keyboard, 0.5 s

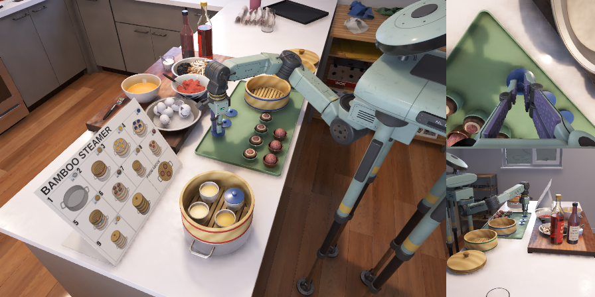R -18 760 935, 0 100 0, -42 0 91, 12. Base. Camera 809, 0 68 73, 100 0 0

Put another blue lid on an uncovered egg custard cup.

> d1 r10 s9 x4
